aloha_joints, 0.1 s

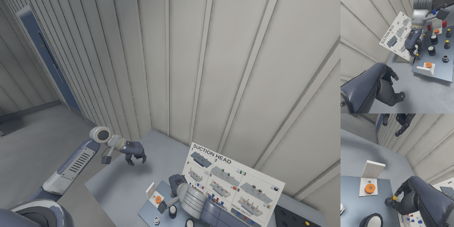R joints 24 36 -93 103 8 -67 46, 391 76 123, 5 6 -100, 83 56 8, 4, tips 16 35 124, 16 62 126, 7 45 63, -10 43 56, -22 42 51. L joints 78 56 -72 102 84 -85 -44, 423 273 242, 0 0 -100, -50 87 0, 22, tips 15 -21 124, 15 -73 125, 6 -43 74, -10 -40 66, -21 -39 60. Torso joints 732. Base. Camera 120 24 765, 82 21 -54, 25 -97 0
[1.365, 0.975, -1.258, 1.788, 1.473, -1.486, -0.763, 0.23, 0.015, -0.021, 0.124, 0.015, -0.073, 0.125, 0.006, -0.043, 0.074, -0.010, -0.040, 0.066, -0.021, -0.039, 0.060, 0.426, 0.627, -1.630, 1.799, 0.143, -1.174, 0.807, 0.04, 0.016, 0.035, 0.124, 0.016, 0.062, 0.126, 0.007, 0.045, 0.063, -0.010, 0.043, 0.056, -0.022, 0.042, 0.051, 0.732, 0.000, 0.000, 0.000]

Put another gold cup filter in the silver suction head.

[1.367, 0.974, -1.259, 1.789, 1.472, -1.485, -0.764, 0.23, 0.015, -0.021, 0.124, 0.015, -0.073, 0.125, 0.006, -0.043, 0.074, -0.010, -0.040, 0.066, -0.021, -0.039, 0.060, 0.387, 0.681, -1.568, 1.868, 0.200, -1.272, 0.814, 0.18, 0.015, 0.024, 0.124, 0.015, 0.069, 0.126, 0.007, 0.043, 0.070, -0.010, 0.040, 0.059, -0.021, 0.040, 0.056, 0.733, 0.000, 0.000, 0.000]
